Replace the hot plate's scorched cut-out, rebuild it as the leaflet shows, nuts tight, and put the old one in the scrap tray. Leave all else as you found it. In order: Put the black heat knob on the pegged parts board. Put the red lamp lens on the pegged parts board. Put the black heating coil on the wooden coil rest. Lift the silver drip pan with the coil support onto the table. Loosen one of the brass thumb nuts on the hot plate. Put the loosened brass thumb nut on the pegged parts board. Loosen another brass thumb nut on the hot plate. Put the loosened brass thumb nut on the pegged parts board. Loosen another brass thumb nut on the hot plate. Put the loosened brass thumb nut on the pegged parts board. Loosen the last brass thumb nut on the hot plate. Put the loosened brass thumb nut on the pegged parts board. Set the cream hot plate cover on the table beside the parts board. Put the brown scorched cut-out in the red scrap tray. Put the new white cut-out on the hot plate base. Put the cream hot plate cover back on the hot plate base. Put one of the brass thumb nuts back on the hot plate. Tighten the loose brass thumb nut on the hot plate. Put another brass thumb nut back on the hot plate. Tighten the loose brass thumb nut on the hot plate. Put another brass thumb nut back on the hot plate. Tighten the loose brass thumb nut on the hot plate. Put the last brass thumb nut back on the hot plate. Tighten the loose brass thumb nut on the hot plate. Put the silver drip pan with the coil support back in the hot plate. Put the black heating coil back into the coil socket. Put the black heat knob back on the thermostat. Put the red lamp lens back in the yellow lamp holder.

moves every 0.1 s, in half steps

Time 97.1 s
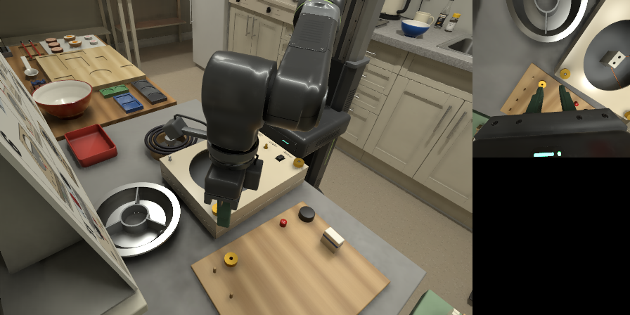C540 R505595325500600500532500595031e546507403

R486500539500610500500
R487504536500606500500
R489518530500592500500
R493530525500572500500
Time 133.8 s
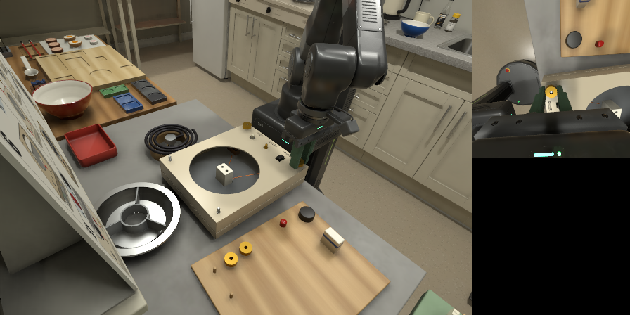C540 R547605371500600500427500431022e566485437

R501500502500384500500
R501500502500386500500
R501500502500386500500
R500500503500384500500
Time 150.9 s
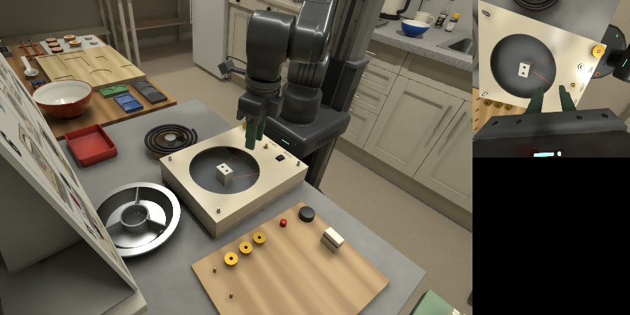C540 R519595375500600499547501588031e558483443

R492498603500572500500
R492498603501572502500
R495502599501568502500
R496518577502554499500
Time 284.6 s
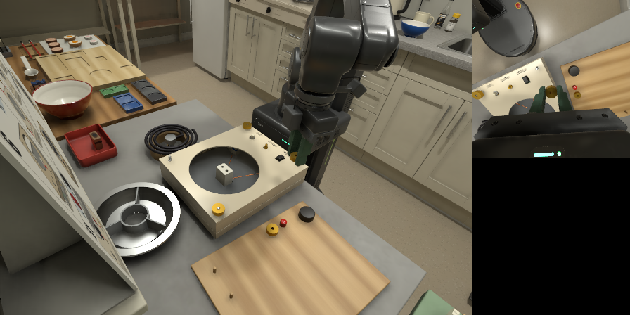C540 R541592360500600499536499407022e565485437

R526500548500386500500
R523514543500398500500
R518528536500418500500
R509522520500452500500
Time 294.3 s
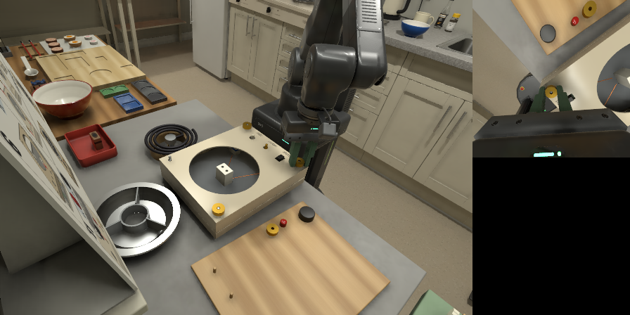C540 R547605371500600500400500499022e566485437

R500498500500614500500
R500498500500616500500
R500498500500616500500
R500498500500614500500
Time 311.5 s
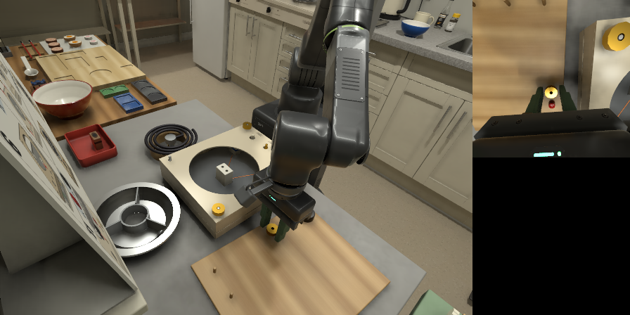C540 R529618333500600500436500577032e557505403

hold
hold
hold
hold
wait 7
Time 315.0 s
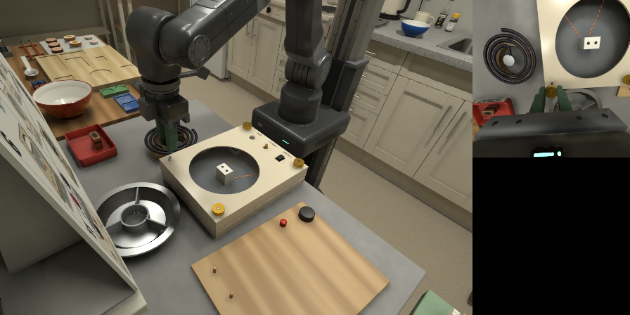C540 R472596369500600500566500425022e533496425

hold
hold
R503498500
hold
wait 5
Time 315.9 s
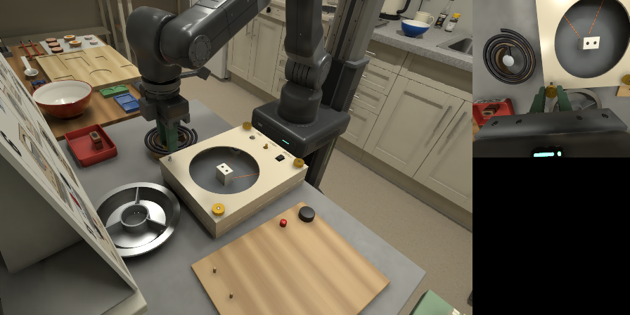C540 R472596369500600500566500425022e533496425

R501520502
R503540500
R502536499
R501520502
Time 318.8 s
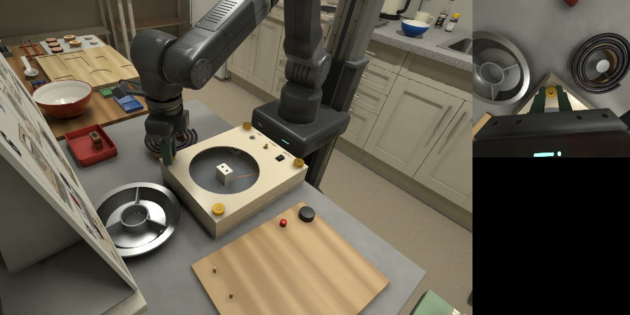C540 R472605369500600500520500598022e531498422

R501500502500622500500
R501500502500622500500
R501500502500620500500
R501500502500620500500
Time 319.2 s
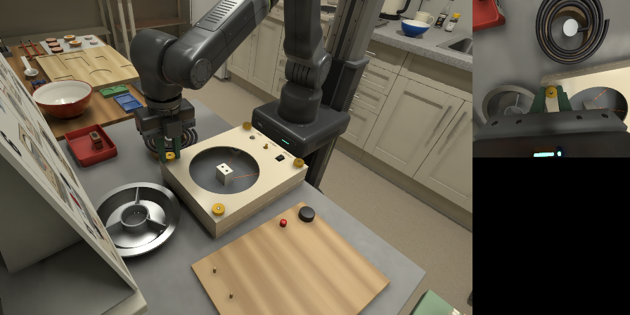C540 R472605369500600500589500546022e531499422

R501500502500620500500
R501500502500620500500
R501500502500612500514
R501500502500572500509
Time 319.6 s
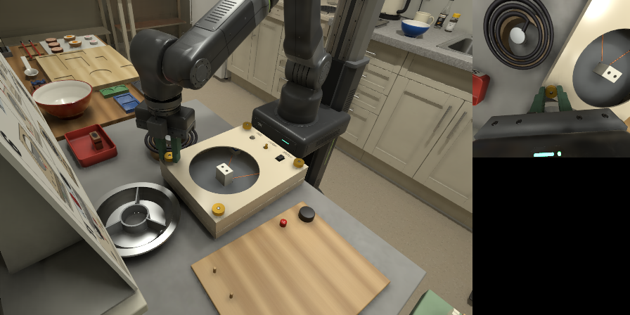C540 R472605369500600500596500472022e531499422

hold
hold
R501500502498492501500
R501498502498452501500
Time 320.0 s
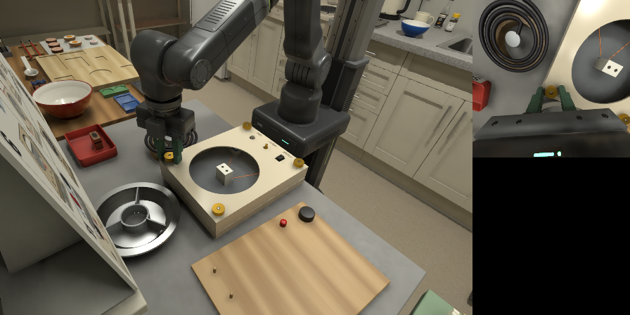C540 R472605369500600500594500467031e531498422

R501498502500410500500
R501498502500390500500
R501498502500386500500
R501498502500384500500
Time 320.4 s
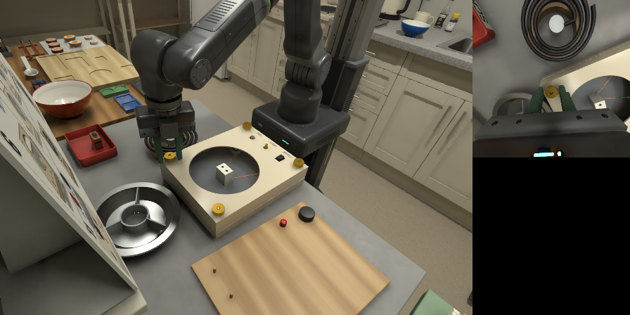C540 R472605369500600500593500536031e531498422

R501498502500384500500
R501500502500386500500
R501498502500386500500
R501498502500384500500
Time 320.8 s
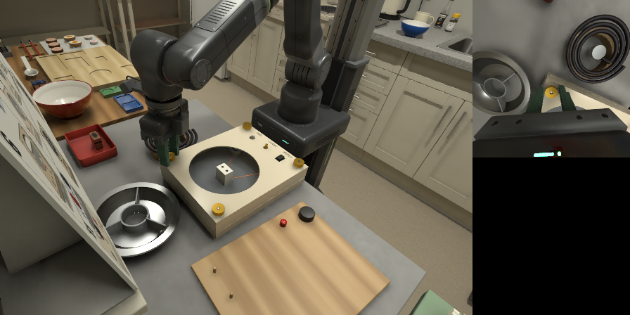C540 R472605369500600500524500597031e531498422

R501498502500384500500
R501500502500386500500
R501500502500386500500
R501498502500386500500
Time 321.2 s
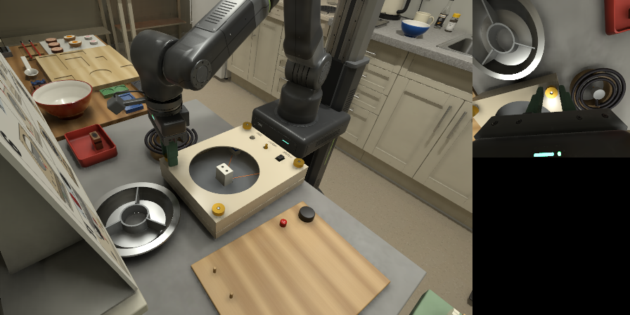C540 R472605369500600500442500582031e531499422

R501498502500386500500
R501498502500384500500
R501498502500384500500
R501498502500386500500
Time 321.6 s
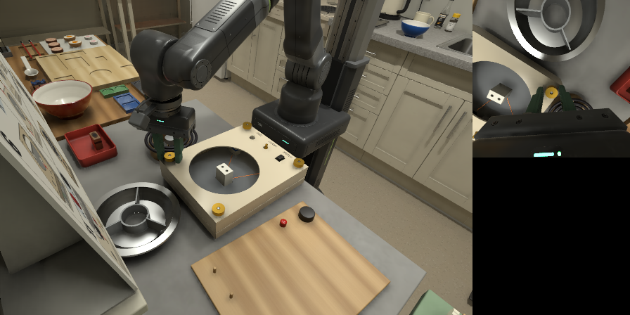C540 R472605369500600500402500520031e531499422

R501498502500386500500
R501498502500384500500
R501500502498384501500
R500500503498386501500
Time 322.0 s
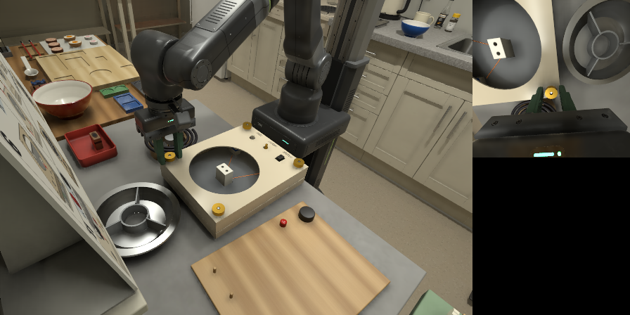C540 R472605369500600500421500439031e531498422

R501498504500394500469
R501498502500432500500
hold
hold
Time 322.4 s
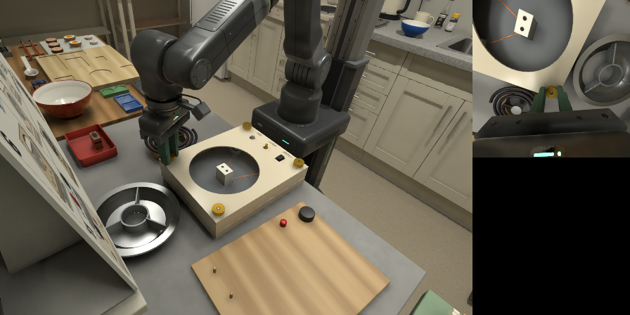C540 R472605369500600500461500408022e531498422

hold
R501498502500500500500
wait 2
R501498502500548500500
R501498502500596500500
R501498502500614500500
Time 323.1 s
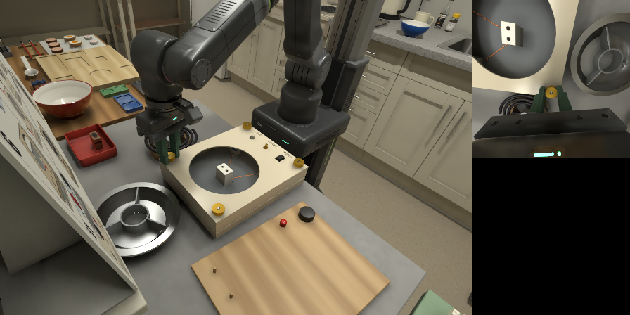C540 R472605369500600500432500427022e531498422

R501498502500614500500
R501498502500614500500
R501498502500614500500
R501498502500616500500
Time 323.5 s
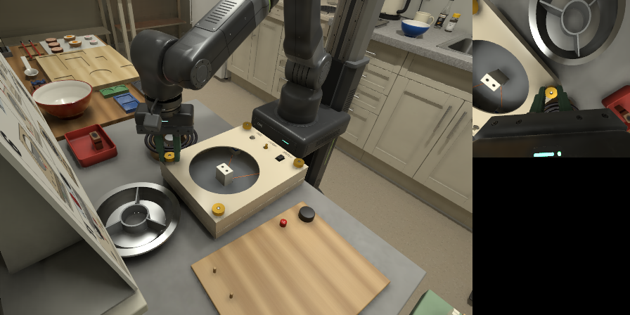C540 R472605369500600500400500503022e531498422

R501498502500616500500
R501498502500614500500
R501498502500614500500
R501498502500616500500
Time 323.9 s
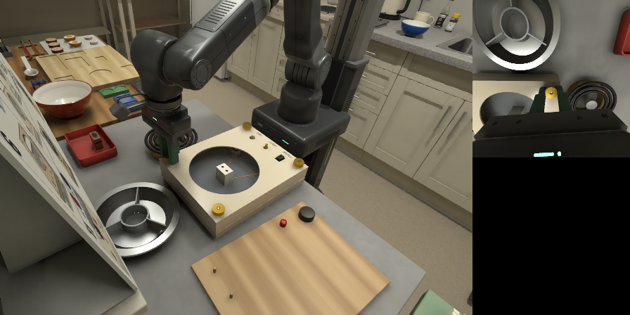C540 R472605369500600500429500570022e531498422

R501498502500616500500
R501498502500614500500
R501498502500614500500
R501498502500616500500
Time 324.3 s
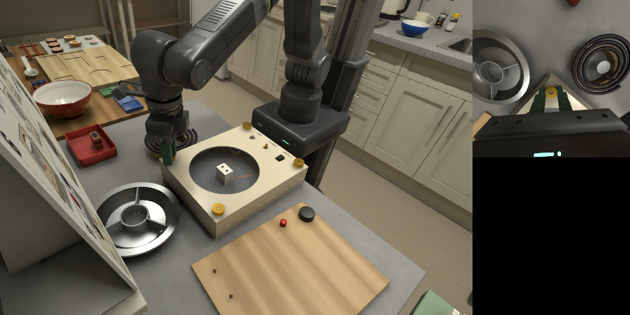C540 R472605369500600500517500599022e531498422

R501498502500616500500
R501498502500614500500
R501498502500614500500
R501498502500616500500
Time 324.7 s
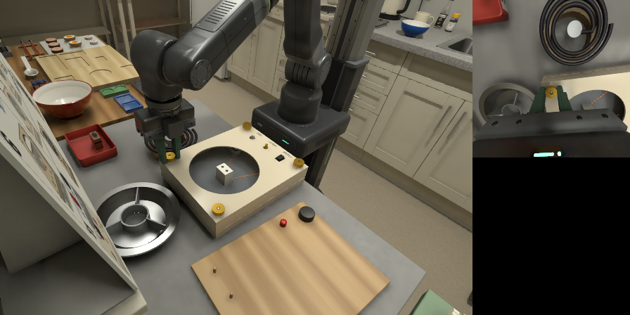C540 R472605369500600500586500552022e531499422

R501498502500616500500
R501498502500614500500
R501498502500606500515
R501498502500568500509
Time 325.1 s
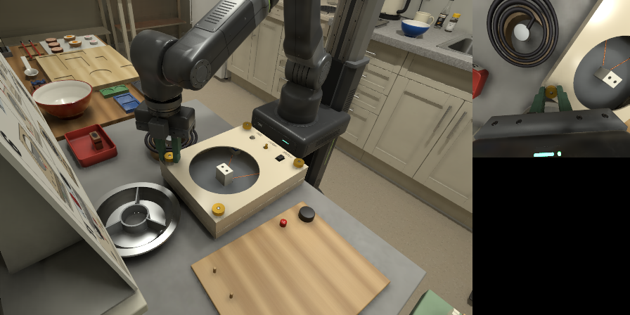C540 R472605369500600500596500471022e531499422

hold
R501496502500504500500
hold
hold
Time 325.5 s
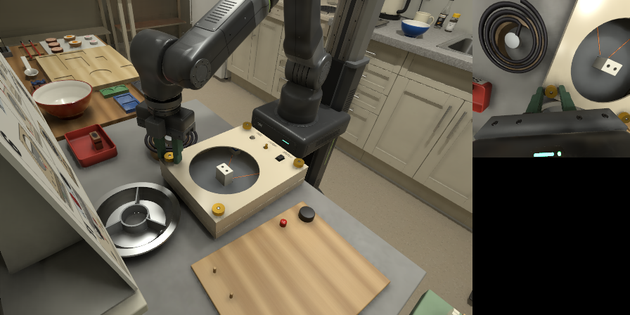C540 R472605369500600500592500460031e531498422

R501500502500492500500
R501500502500452500500
R501500502500410500500
R501498502498390501500
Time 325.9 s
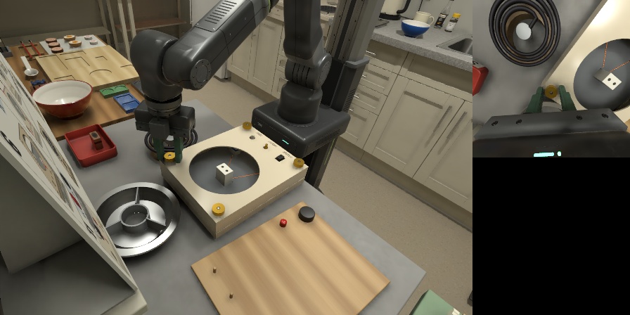C540 R472605369500600500600500494031e531499422

R501498502498386501500
R501498502500384500500
R501500502500384500500
R501500502500384500500
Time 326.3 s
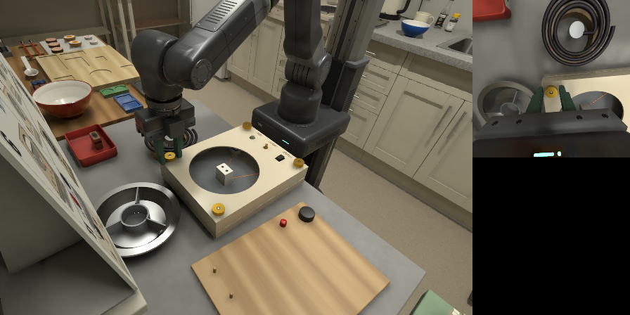C540 R472605369500600500570500571031e531498422

R501498502500386500500
R501498502500386500500
R501498502500386500500
R501498502500384500500
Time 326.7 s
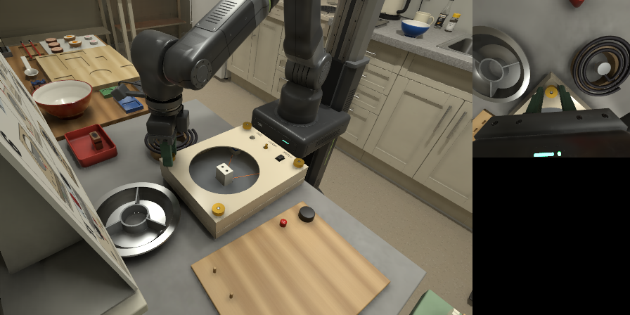C540 R472605369500600500492500600031e531498422

R501498502500384500500
R501500502500386500500
R500500503500386500500
R500498503500386500500
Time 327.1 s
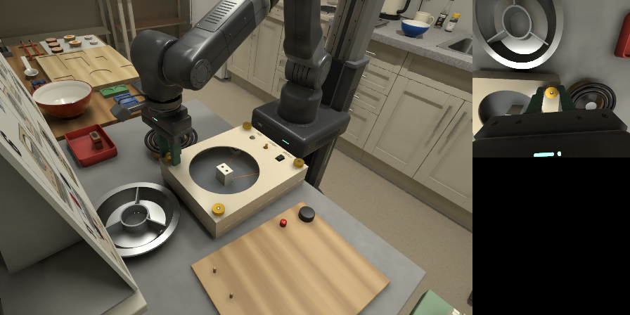C540 R472605369500600500419500559031e531499422

R501498502500386500500
R501498502500384500500
R501498502498384501500
R501498502498386501500
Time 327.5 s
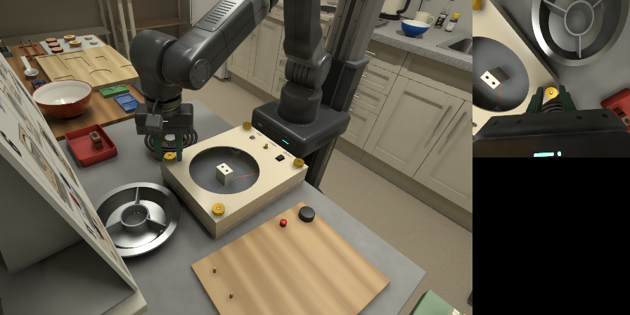C540 R472605369500600500403500478031e531498422

R501498502500386500500
R501500502501384502500
R501500502500392500469
R501498502500432500500
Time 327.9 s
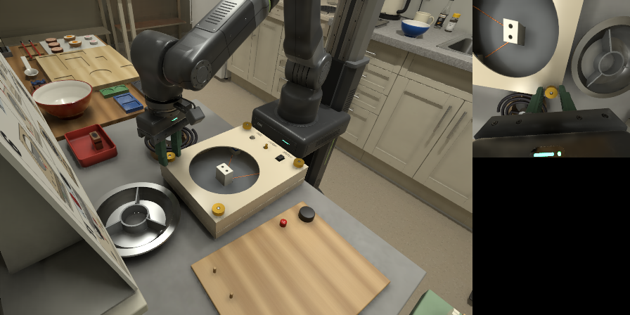C540 R472605369500600500451500413031e531499422

hold
hold
hold
hold
R501498502498548501500
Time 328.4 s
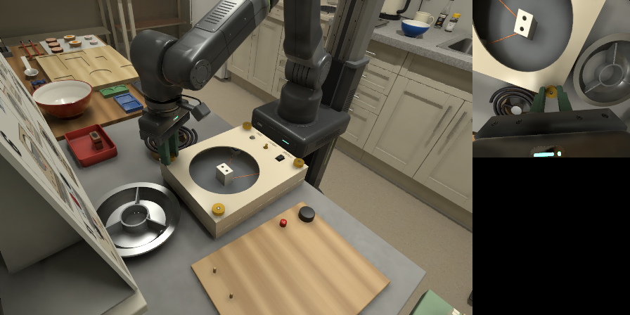C540 R472605369500600500461500408022e531499422

R501498502498596501500
R501498502500614500500
R501498502500614500500
R501498502500614500500
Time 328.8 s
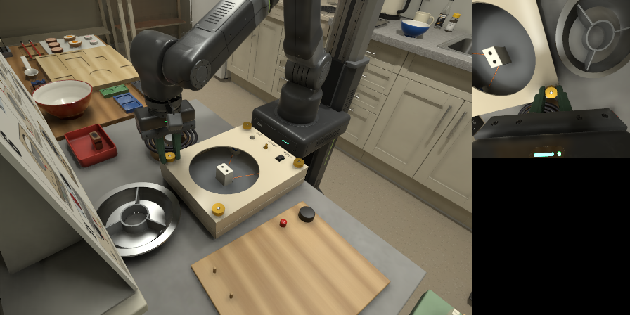C540 R472605369500600500412500452022e531499422

R501498502500614500500
R501498502500614500500
R501498502500616500500
R501498502500616500500
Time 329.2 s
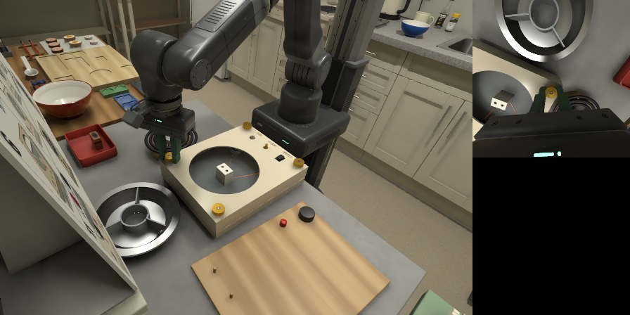C540 R472605369500600500410500544022e531499422

R501498502500614500500
R501498502500614500500
R501498502500616500500
R501498502500616500500
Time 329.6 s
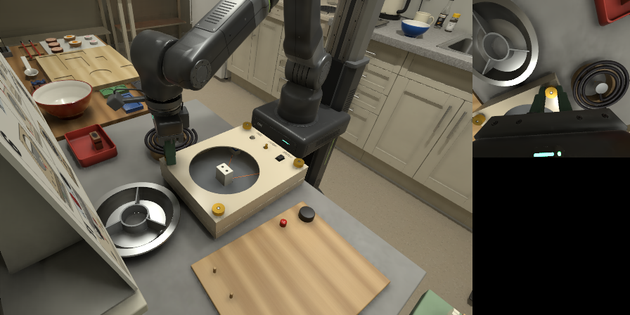C540 R472605369500600500475500597022e531498422

R501498502500614500500
R501498502500614500500
R501498502500616500500
R501498502500616500500
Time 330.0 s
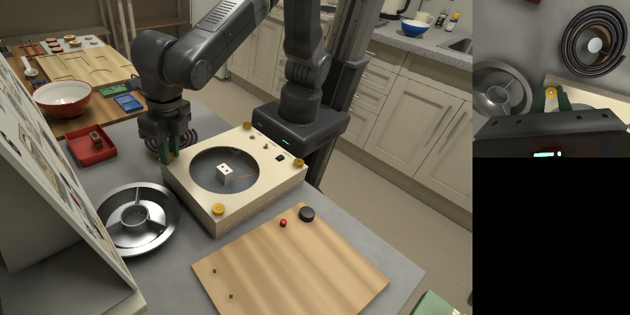C540 R472605369500600500557500582022e531498422

R501498502500614500500
R501498502500614500500
R501498502500616500500
R501498502500616500500
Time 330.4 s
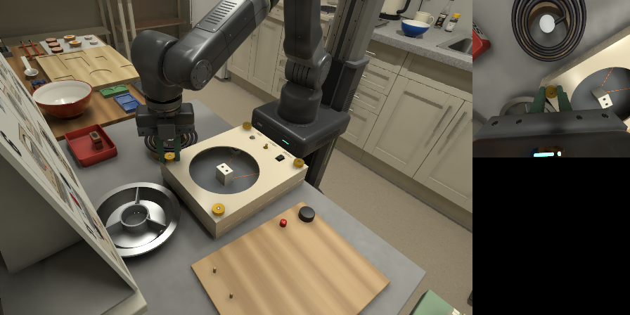C540 R472605369500600500598500522022e531498422

R501498502500606500514
R501498502500566500509
R501498502500526500500
hold
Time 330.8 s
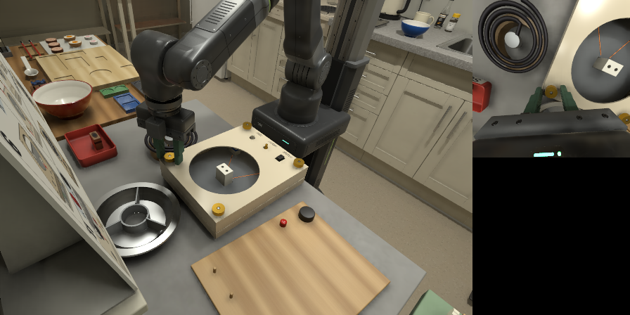C540 R472605369500600500592500461036e531498422

hold
hold
R501498502500490500500
R501498502500452500500
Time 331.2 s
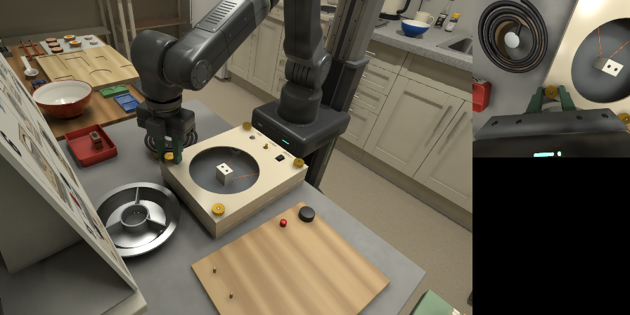C540 R472605369500600500593500463031e531499422

R501498502500410500500
R501498502500390500500
R501498502500386500500
R501498502500384500500
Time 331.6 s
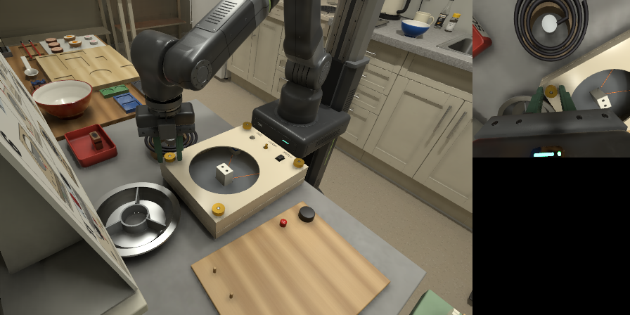C540 R472605369500600500594500535031e531498422

R501500502500384500500
R501500502500386500500
R501498502500386500500
R501498502500384500500
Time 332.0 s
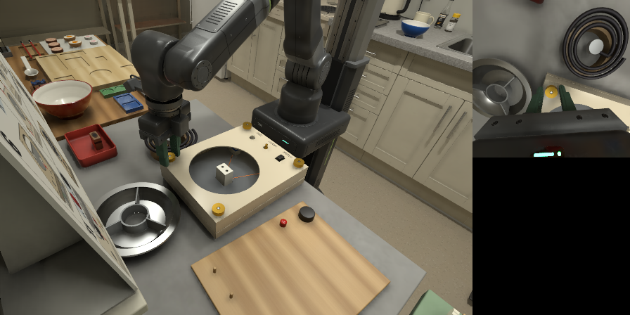C540 R472605369500600500534500594031e531498422

R501498502500384500500
R501500502500386500500
R501500502500386500500
R500498503500386500500
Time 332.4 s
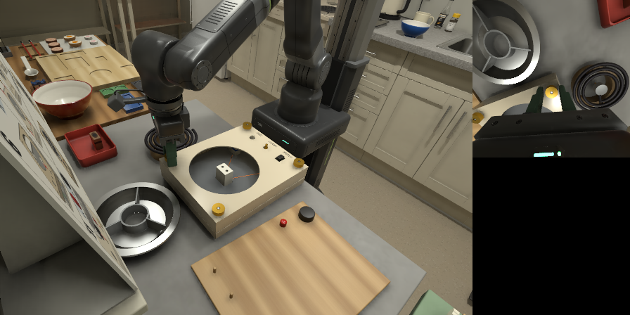C540 R472605369500600500451500587031e531498422

R500498503500386500500
R501498502500384500500
R501498502500384500500
R501498502500386500500
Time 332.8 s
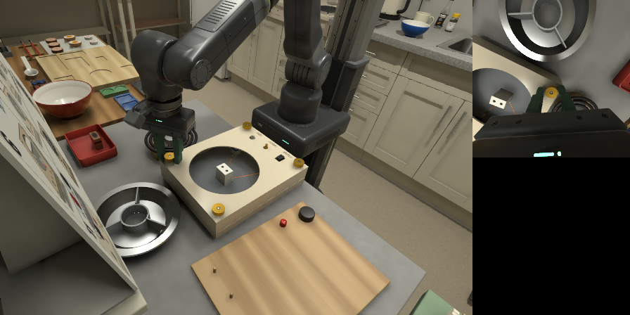C540 R472605369500600500402500520031e531498422

R501500502500386500500
R501500502500384500500
R501498502500384500500
R501498502498386501500
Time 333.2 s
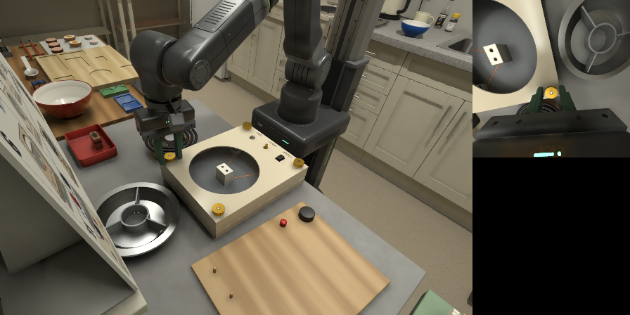C540 R472605369501600500421501439031e531499422

R501498502498394501469
R501498502500432500500
hold
R501500502
